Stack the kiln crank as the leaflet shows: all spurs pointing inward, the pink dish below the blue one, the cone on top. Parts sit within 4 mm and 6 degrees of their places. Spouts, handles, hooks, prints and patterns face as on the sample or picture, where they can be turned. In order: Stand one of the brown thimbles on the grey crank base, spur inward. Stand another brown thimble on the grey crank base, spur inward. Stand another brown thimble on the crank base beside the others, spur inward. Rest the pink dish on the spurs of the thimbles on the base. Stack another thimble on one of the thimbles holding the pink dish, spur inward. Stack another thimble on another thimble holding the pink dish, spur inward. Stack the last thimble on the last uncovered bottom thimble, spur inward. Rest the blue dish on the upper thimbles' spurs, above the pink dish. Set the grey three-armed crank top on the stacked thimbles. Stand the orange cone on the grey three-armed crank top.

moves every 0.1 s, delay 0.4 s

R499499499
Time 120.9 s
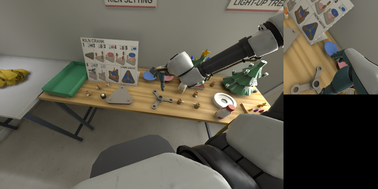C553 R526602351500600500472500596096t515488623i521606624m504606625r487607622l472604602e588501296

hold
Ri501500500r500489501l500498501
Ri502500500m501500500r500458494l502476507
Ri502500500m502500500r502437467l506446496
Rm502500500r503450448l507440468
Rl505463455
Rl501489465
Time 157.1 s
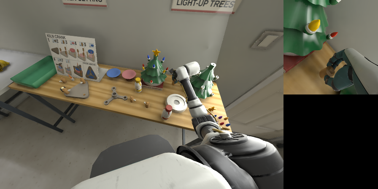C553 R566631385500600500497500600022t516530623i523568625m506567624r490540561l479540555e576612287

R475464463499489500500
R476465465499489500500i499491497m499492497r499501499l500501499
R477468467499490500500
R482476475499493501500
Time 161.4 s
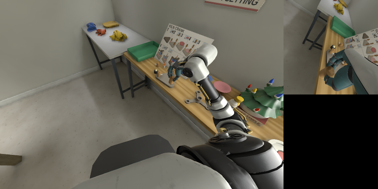C553 R548598356500600500466500594022t515530624i524567625m506567625r490543556l478542551e595599284

hold
hold
hold
R501503506
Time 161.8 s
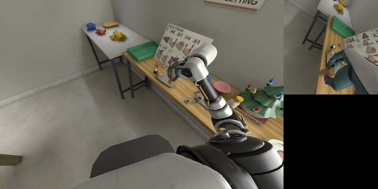C553 R547597356500600500466500594022t515530624i524567625m506567625r490543556l478542551e594600285

R504509513500499500500
R509517523500497500500
R513523530501496500500
R516528536501496500500
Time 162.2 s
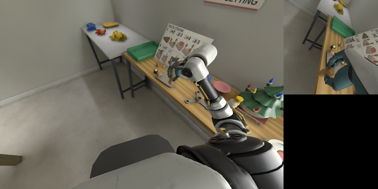C553 R547598356500600500466500594022t515530624i524567625m506567625r490543556l478542551e594600285

R517529538501497499500t503519493i498492498m500491496
R517530539501496499500
R517530538501496500500
R516531535501496500500
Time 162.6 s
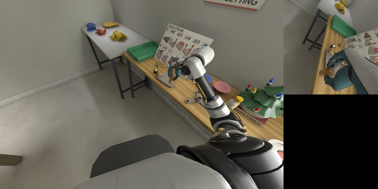C553 R551604364500600500462500593022t515530624i524567625m506567625r490543556l478542551e592602285

R514531531501497500500t501518494i499490498
R508530519501498499500
R503527507
R500521499
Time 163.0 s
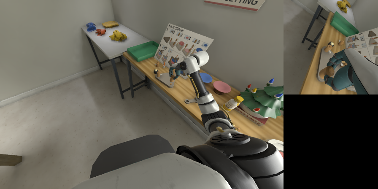C553 R558617380500600500457500590022t517531623i523568625m506567624r490543556l478542551e584605289

R499516498501500500500
R499511499
R499509499
R499504499
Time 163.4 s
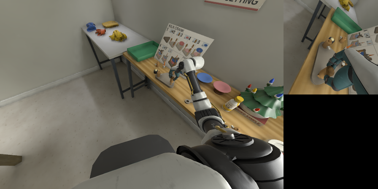C553 R562630389500600500454500589022t517531623i523568625m506567624r490543556l478542551e578607292

hold
Rt500518494i499491498
hold
hold
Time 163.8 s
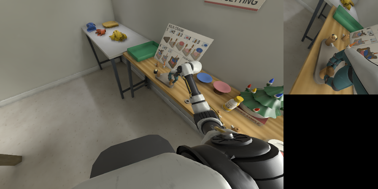C553 R562636389500600501454499589022t517531623i523568625m506567624r490543556l478542551e577609291

Rt500509498i500495499m500495499
Rt501500500i499500500m500499500
Rt500498500i500502500m500502500
Rt500497500i500505500m500504500
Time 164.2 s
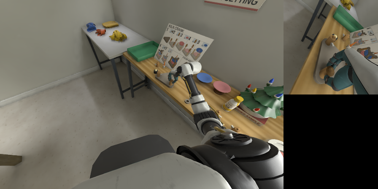C553 R562636389500600501454499589022t516531623i523568625m506567624r490543556l478542551e577609291

Rt500497500m500504500
Ri500502500m500503500
hold
Rm500502500
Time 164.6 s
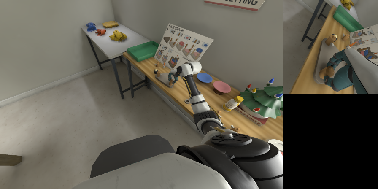C553 R562636389500600501454499589025t516528624i523569626m506568625r490543556l478542551e577609291

R499493499t500491500i500506500m500509500r500500503l500500502
R499485499m500510501r500499504l500499503
R500473500500499500500t499503501i500490500m500490501r500497509l501497508
R499464499499498499500t499511501i500488500m500489501
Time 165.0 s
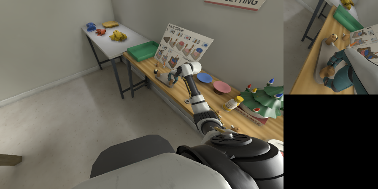C553 R562637389500600501454499589032t516526624i523573625m506572624r490543556l478542551e577609290

R503462498496495497500i500488500m500487500r500499505
R509467497493490494500t500505500m500494500
R517478496491487492500t500502499i500497499m500497499
R523491494491486490500t501509497i499495498m500495498r500500498l500501498
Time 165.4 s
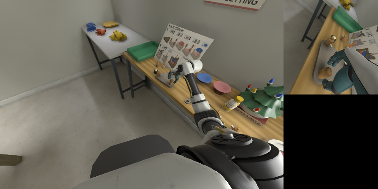C553 R562632389500600501454499589042t516520624i524575626m506577626r490541561l478540555e578607292

R527500493491485490500t500501500i501500500m500499500r500500501l500501500
R528503492491485490500i500501501r500500501l500500501
R528503491491485489500
R528503491491485488500i500501500
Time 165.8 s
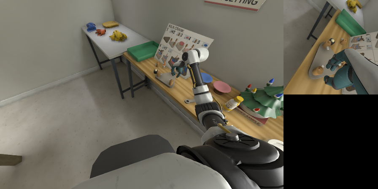C553 R566619388508599494444510582019t515530624i524563625m506564626r490540566l479539559e578600299

R527503492491485489500
R528502492491486489500
R528503491491486489500
R528503491491485489500
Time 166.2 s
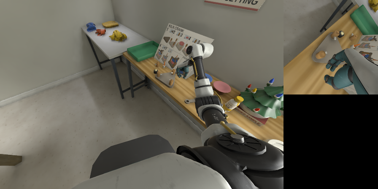C553 R579621385525596484431529567016t515532624i524563626m506563625r490540566l479539560e577595305

R527503490491485489500
R527503491493485488500
R528503490495485487500
R528503489498485486500
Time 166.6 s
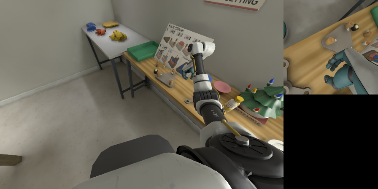C553 R591622382542588479425547547017t515531624i524563625m506563626r490540566l479539560e574590310

R528503489499485486500
R528504489500485486500
R528504489500485486500
R528504489500485485500
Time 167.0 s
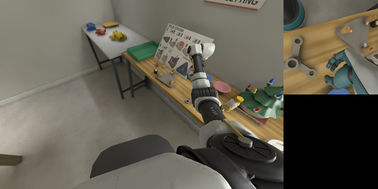C553 R604624379560578482426563525017t515531624i524563625m506563626r490540566l479539560e572589311

R529504489500486485500
R529504489500486486500
R529504489500485486500
R529504489500485486500
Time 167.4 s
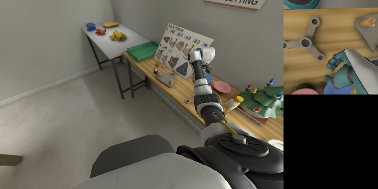C553 R616626376577564496436576510017t515531624i524563625m506563626r490540566l479539560e576595305

R528505489500486486500
R526507490500486487500
R520511491500488489500
R511513495500492492500
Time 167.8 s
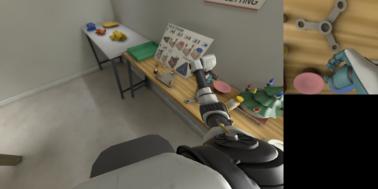C553 R629628372587547513453588498017t515531624i524563625m506563626r490540566l479539560e584600295

R503512497501495496500
R499506499
hold
hold
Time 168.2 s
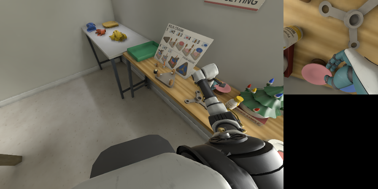C553 R639631370590531530470595491017t515531624i524563625m506563626r490540566l479539560e592602284

hold
hold
hold
R500498498500500499500
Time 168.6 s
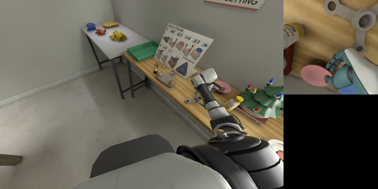C553 R641634369590528534474596490017t515531624i524563625m506563626r490540566l479539560e593604281

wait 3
R502504500
R505509501
R509512503
R512510505
R513507505
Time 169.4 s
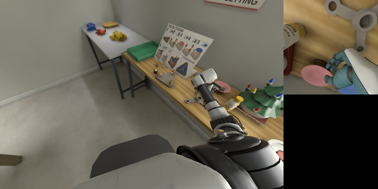C553 R641634369590527534475596490017t515531624i524563625m506563626r490540566l479539560e593604281

R512503504t500505500i500495500m500495500
R507500502
R503498500t500505500i500495500m500494500
Rt500505500i500495500m500494500
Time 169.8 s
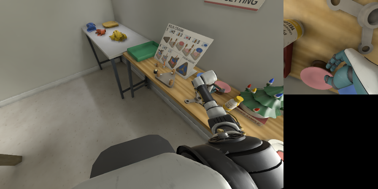C553 R645639371590527534474596490017t515531624i524563625m506563626r490540566l479539560e591604283

R500498499t500504500i500495500m500494500
Rt500505500i500495500m500494500
Rt500502499i500498500m500498499
Rt501513495i498495498m499494496r500500498l500500498
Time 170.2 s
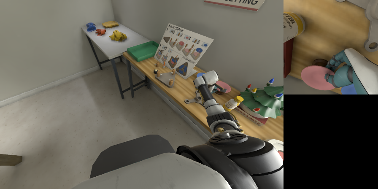C553 R648640372590527534474596490007t515536624i524558625m506558626r490540566l479539560e590603286

Rt503525489i497490495m499489493r500500497l501500497
R498494499501500497500t504531484i497486493m499485491r500500497
R498490499502500494500t504530485r500500497l501501497
R498485498503500492500t504529486r500500497
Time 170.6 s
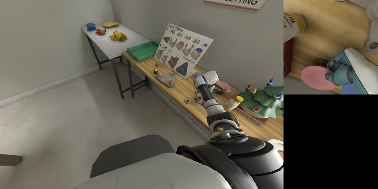C553 R649640372590527534475596490002t515537625i524554626m506554627r490540566l479539560e590603286

R497478499503500492500i495486494r500500497l500500498
R492468500502499495500r500500497l500500498
R484462503501498498500
R468469508501496499500t503529486i497485493m503487493r500501497l500501498
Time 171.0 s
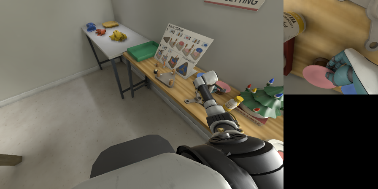C553 R648639372591523534478597491000t515540624i525553625m503553625r490540563l479539557e590604285

R453482512500495500500
R443491515500494500500
R443491515500495500500t500529485m498488493r500501498l500501498
R443491515500495500500
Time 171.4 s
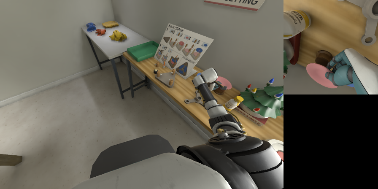C553 R645628373592516537485599494000t516540624i523554625m502552624r490540559l479540554e592603283

R444491515500495499500
R444491515500494499500r499502499
R444491514500494500500
R444491514500495500500
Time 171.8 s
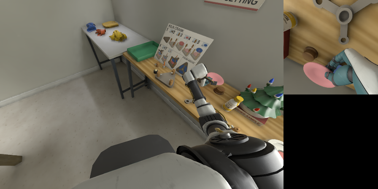C553 R625623378589516543486599493000t517540624i523553625m509552625r490541557l478541552e581609287

R445491514501495500500
R444491514501495500500
R444491514500494499500
R444491514500494499500
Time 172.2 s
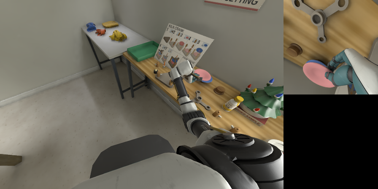C553 R602619385585516550486599492000t517540624i523554625m509552625r490543556l478541551e563613293

R444491514500494500500
R444492514500495500500
R446496513501495500500
R455511511501495500500
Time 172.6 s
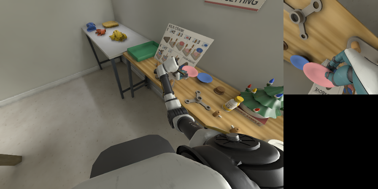C553 R580617391581516556487599491000t517540624i523554625m509552625r490543555l478541551e544613298

R467525507500495500500t499529486i498486494m496487493
R482529503500496500500
R494523500
R500512499i497488495
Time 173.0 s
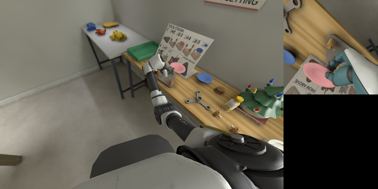C553 R557614398577516562488599490000t517540624i523554625m509552625r490543555l478541551e528608301

R500503499
hold
hold
hold
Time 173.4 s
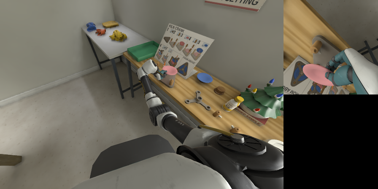C553 R548625400573516566488599490000t516540624i525553625m508553625r490543555l478541551e523609299

R499504499
R498511500499500499500
R499516500
R499516500
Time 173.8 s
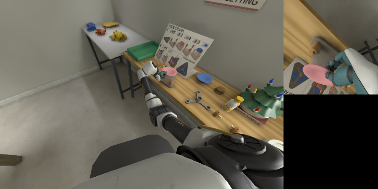C553 R548626400573516566488599490000t516540624i525553625m508553625r490543555l478541551e523609299

R499516499500500501500
R499514498499500501500
R500509498498500503500
R500504498496500504500
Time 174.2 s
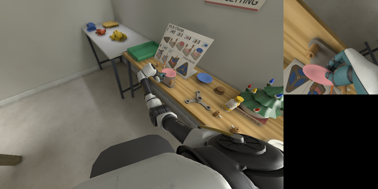C553 R548631401573516566489599489000t516540624i525553625m508553625r490543555l478541551e523609299

R499500499496500505500
R499500499496500504500
R499500499498500503500
hold
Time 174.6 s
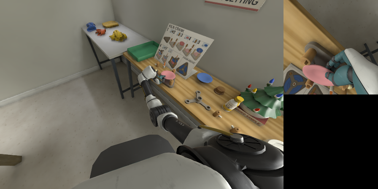C553 R548637401573519566486598486000t516540624i525553625m508553625r490543555l478541551e524609299

hold
hold
R500498499498500502500
R500498499496500504500t500527487i496490495
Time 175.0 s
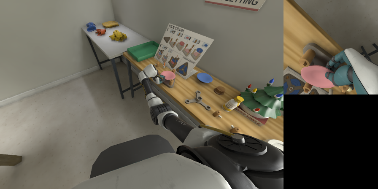C553 R548638401572526565481597482000t516540624i525553625m508553625r490543555l478541551e524608301

R500497499494500506500t500526488i496490496m497487493
R499498499493500508500t500525489
R499497499494500507500t500524489m499488493
R499498499495501505500t502523490i498488495m502488494
R499498499497500503500
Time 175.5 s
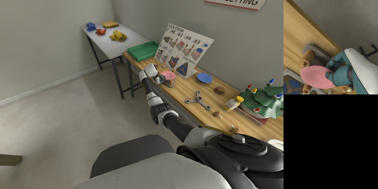C553 R548638401571529564479596480000t516540624i525553625m508553626r490543555l478541551e525607302

R499498499t502522490
Ri496489495m501487493
Ri496489495
hold
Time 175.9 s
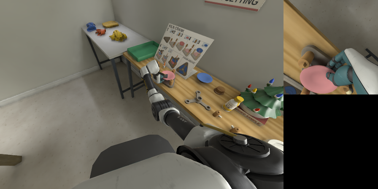C553 R547639401568541561470591472000t514541624i524554626m505554626r490543555l478541551e526604305

hold
hold
R500499498
Rt502521491i498488495m496487492
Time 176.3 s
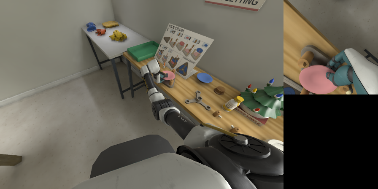C553 R547639401567542561469591471000t515541624i524555626m508554626r490543555l478541551e526604305

hold
R500499499
Rm501488493
hold
hold
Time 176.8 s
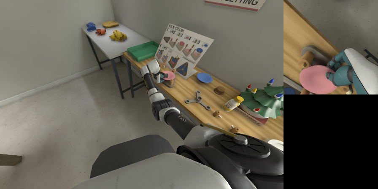C553 R548639401568542561469591471000t514541624i524554625m505554626r490543555l478541551e526604305

R500499498500499500500
R501499496500498500500
R502499496500497500500
R502499496500497500500
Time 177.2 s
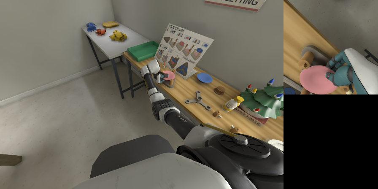C553 R548639401568542561469591471000t514541624i525554625m505554626r490543555l478541551e527604305

hold
Rt502516494i497491496m501490495
Rt501506498i499497499m500497498
Rt500499500i500501500m499501500
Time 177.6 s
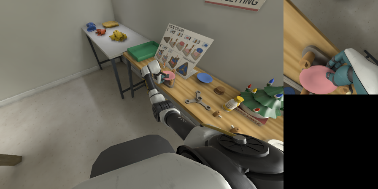C553 R548639400566542563470591471000t514541624i525554625m505554626r490543555l478541551e527606304

Rt500497500i500503500m499503500
Rt500496500i500505500m499505500
Rt500496500i500505500m501505500r500498504l500500503
Rt500496500i499503500l500499503
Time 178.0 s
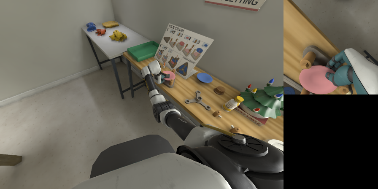C553 R548639400565542563471591471000t515540624i525555626m505555626r490543555l478541551e528606303

Rm501501499r500498507l501498506
R499497498t501499500m501501499r500500504l500499503
R494496493r500500502l500500502
R488493487m501501500r500500502l500500502
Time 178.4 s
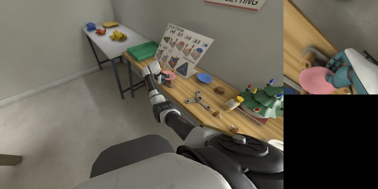C553 R548639400565542563471591470010t514534624i525560626m505559626r490542558l478541552e528606303

R483484483500500500500t500501500
R483477483499501501500t500494500i500506500m500507500r500500502
R484477487498506503500t500483500i500516500m500518500r500500502l501500501
R487483491497512505500i500516500l501500501
